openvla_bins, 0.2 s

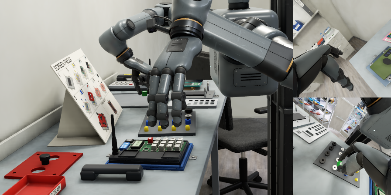R -8 -24 1608, 5 94 33, 99 0 -13, 5, tips 17 31 124, 25 61 125, 6 44 69, -13 41 61. L 45 25 811, 8 98 20, 41 -22 88, 96, tips 17 13 122, 29 -106 123, 6 -107 125, -18 -107 121. Base. Camera 460, -6 -97 -23

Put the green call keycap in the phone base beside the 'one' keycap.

128 138 84 128 89 122 0 128 128 128 128 128 128 128 128 128 128 128 128 128 128 128 128 128 128 255 128 128 128 128 128 128 128 128 128 128 128 128 128 128 128
